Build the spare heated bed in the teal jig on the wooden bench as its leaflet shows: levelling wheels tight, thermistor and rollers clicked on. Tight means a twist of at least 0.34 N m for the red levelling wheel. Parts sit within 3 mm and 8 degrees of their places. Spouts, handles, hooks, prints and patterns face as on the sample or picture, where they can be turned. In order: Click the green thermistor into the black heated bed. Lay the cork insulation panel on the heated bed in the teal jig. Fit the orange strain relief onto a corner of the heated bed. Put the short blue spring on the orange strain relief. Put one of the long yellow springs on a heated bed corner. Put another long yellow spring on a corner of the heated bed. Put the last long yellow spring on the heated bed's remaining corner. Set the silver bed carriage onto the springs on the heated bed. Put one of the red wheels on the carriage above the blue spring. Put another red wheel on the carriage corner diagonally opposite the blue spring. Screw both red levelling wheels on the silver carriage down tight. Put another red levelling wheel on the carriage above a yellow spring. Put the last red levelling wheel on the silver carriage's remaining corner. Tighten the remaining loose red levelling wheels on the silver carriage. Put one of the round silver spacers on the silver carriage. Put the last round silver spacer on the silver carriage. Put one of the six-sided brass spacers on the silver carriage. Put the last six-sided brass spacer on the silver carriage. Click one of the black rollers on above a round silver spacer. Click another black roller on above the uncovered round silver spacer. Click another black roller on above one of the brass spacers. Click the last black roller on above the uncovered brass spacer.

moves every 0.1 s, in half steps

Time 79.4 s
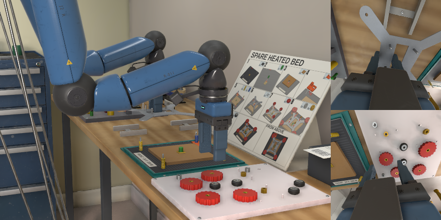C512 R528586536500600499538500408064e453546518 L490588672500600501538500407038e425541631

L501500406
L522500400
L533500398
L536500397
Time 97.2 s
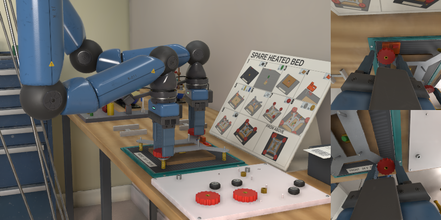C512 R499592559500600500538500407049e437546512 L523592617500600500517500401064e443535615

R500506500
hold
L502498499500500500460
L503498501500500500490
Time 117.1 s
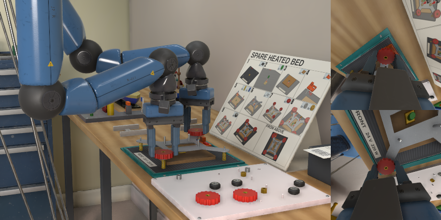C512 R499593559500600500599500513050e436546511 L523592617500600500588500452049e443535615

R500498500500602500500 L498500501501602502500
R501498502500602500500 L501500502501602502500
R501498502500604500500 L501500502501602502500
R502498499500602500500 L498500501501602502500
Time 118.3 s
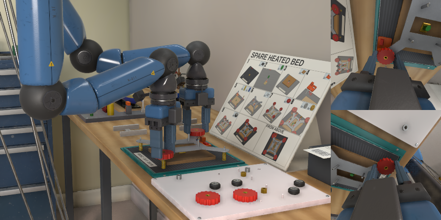C512 R499593559500600500439500421050e436546512 L523592617500600500404500472049e443535615

R502498499500602500500 L501502502502602499500
R502498499500602500500 L501502502502602499500
R500498500500602500500 L501502502500604500500
R500498500500602500500 L501502502500604500500
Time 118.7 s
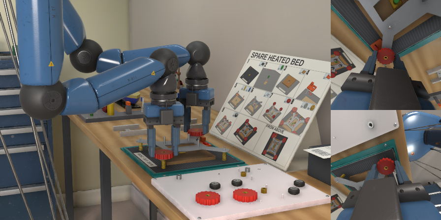C512 R499593560500600500401500487050e437546512 L523592617500600500413500549049e443535615

R500498500500602500500 L501502502500602500500
R502498499500604500500 L501502502502602499500
R502498499500596500511 L500502500502596499512
R500498500500560500500 L500502500500560500500
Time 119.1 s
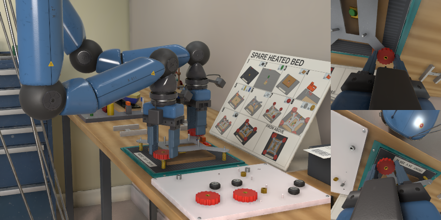C512 R499593560500600500420500560050e436546512 L523593617500600500471500596049e443535615

hold
R500498500
hold
hold
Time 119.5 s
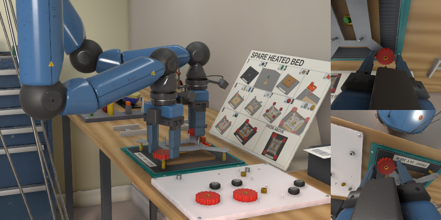C512 R499592560500600500425500567061e436546512 L523593617500600500479500598061e443535615

L500498500
hold
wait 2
R500500500500456500500 L500500500500456500500
R500500500500414500500 L500500500500414500500
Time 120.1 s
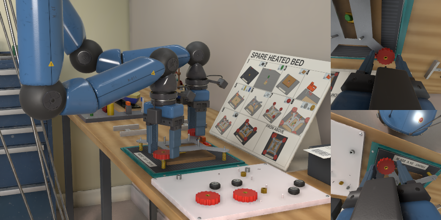C512 R499593560500600500417500556061e436546512 L523593617500600500466500594061e443535615

R500500500500400500500 L500498500500400500500
R500500500500398500500 L498498501500398500500
R500498500500398500500 L498500501500398500500
R500498500500398500500 L500500500500398500500
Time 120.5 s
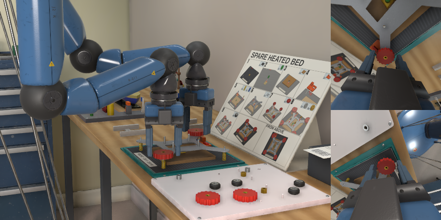C512 R499593560500600500402500481061e437546512 L523593617500600500410500543061e443535615

R500500500500398500500 L500498500500398500500
R500500500500396500500 L500498500500396500500
R500500500500398500500 L500500500500398500500
R500500500500398500500 L500500500500398500500
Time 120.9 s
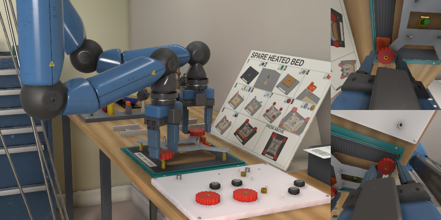C512 R499593560500600500444500417061e437546512 L523593617500600500406500466061e443535615

R499500498500398500500 L499500498500398500500
R499498498500398500500 L499500498500398500500
R500498500500398500500 L500498500500398500500
R500500500500398500500 L500498500500398500500
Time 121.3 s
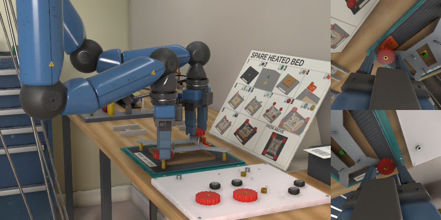C512 R499592559500600500519500402061e437546512 L523593617500600500457500410061e443535615

R500500500500398500500 L500500500500398500500
R498500501500398500500 L498500501500398500500
R498500501500398500500 L500498500500398500500
R500500500500398500500 L500498500500398500500
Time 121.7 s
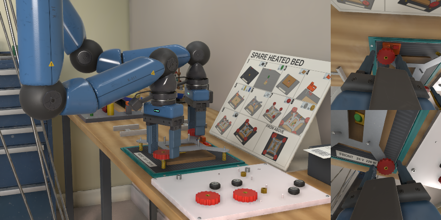C512 R499593560500600500583500444061e436546512 L523593617500600500534500406061e443535615

R500500500500398500500 L500500500500398500500
R500498500500396500500 L500500500500396500500
R500498500500398500500 L500500500500398500500
R500500500500398500500 L500498500500398500500
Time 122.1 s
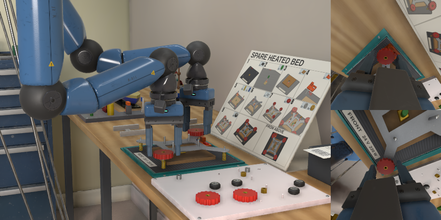C512 R499592560500600500598500519061e436546512 L523593617500600500591500458061e443535615

R500500500500398500500 L500498500499398498500
R500500500500398500500 L500498500499398498500
R500500500500398500500 L497500499500398500500
R500500500500398500500 L500500500500398500500
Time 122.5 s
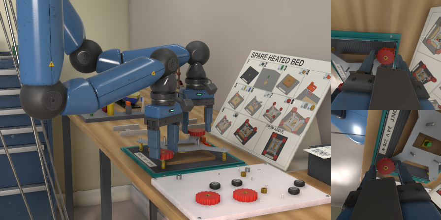C512 R499593560500600500556500583061e437546512 L523592617500600500594500534061e443535615

R500498500500398500500 L500500500500398500500
R497498499500398500500 L500500500500398500500
R498500501500398500500 L500498500500398500500
R500500500500404500500 L500498500500406500500
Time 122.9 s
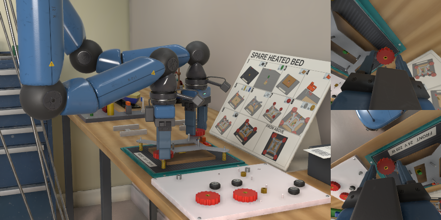C512 R499593560500600500480500598061e437546512 L523592617500600500542500591061e443535615

R500500500502442499500 L500500500500442500500
R500500500502482499500 L500500500500480500500
R500500500500498500500
R500498500500500500460 L500498500500500500460
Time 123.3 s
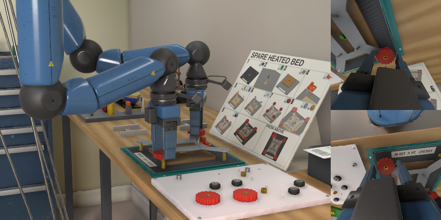C512 R499593560500600500456500590061e436546512 L523592617500600500517500599061e443535615

R500498500500500500460 L500500500500500500460
R499500498500500500460 L500500500500500500460
R499500498500500500460
R500500500500500500490 L498498501502500499460
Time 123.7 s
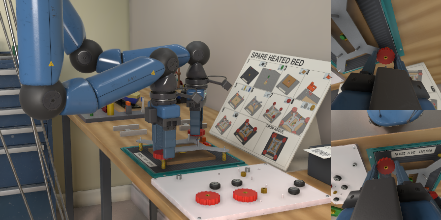C512 R499592560500600500455500590050e436546512 L523592617500600500517500599050e443535615

R500500500500500500490 L499498503502500499490
R500500500500500500490 L500498500500500500490
L500498500502500499490
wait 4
R500500500500544500500 L501500502500544500500
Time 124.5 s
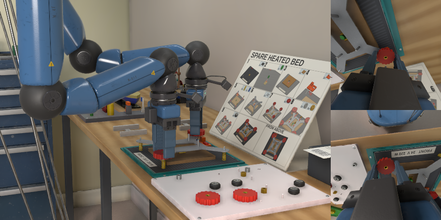C512 R499592560500600500455500590050e436546512 L523592617500600500517500599050e443535615

R500500500500588500500 L501500502500588500500
R499500498500602500500 L500500500502602499500
R499500498500602500500 L500500500502602499500
R500500500500602500500 L500500500502602499500
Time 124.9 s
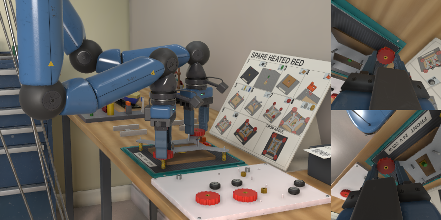C512 R499592560500600500526500597050e436546512 L523592617500600499578500563050e443535615

R500500500500602500500 L501500502502602499500
R500500500500602500500 L500500500502602499500
R500500500500602500500 L500500500500602500500
R500500500500604500500 L500500500500604500500
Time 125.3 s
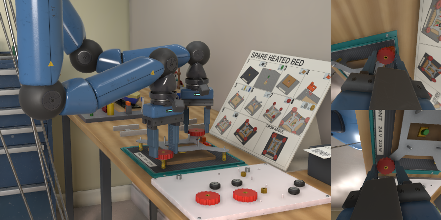C512 R499592559500600500587500550050e436546512 L523592617500600500599500489050e443535615

R500500500500604500500 L498500501500604500500
R500500500500602500500 L500500500500602500500
R501502502500602500500 L500500500500602500500
R503502501500602500500 L500500500500602500500
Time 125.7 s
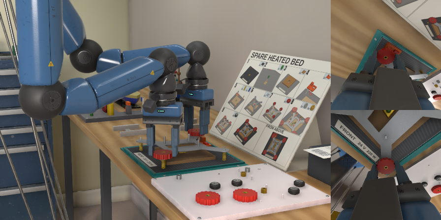C512 R499592559500600500596500474050e436546512 L523593617500600500562500422050e443535615

R503502501500602500500 L500500500500602500500
R503502501500602500500 L500500500500602500500
R503502501502604499500 L500500500500602500500
R502502499502604499500 L500500500500604500500
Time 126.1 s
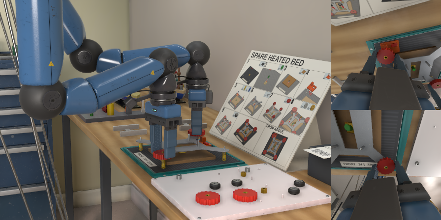C512 R499593560500600500549500413050e436546512 L523593617500600500489500401050e443535615

R502502499500602500500 L500500500500604500500
R502502499500602500500 L500500500500602500500
R502502499500602500500 L500500500500602500500
R502502499500602500500 L500500500500602500500
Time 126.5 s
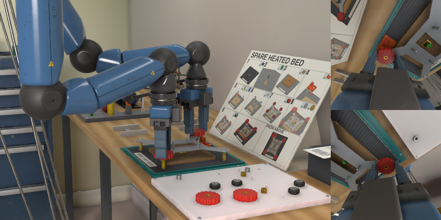C512 R499593560500600500474500404050e436546512 L523593617500600500422500438050e443535615

R502502499500604500500 L500500500500602500500
R502502499500604500500 L501500502500602500500
R502502499500602500500 L501500502500602500500
R502502499500602500500 L501500502502602499500
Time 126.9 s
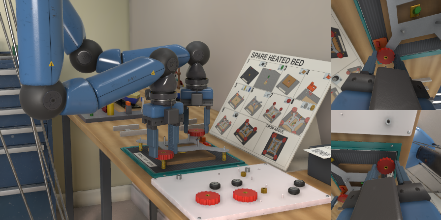C512 R499593560500600500413500451050e437546512 L523593617500600500401500511050e443535615

R502502499500604500500 L501500502502602499500
R502502499500602500500 L500500500500602500500
R502502499500602500500 L500500500500602500500
R500502500500602500500 L501500502500604500500
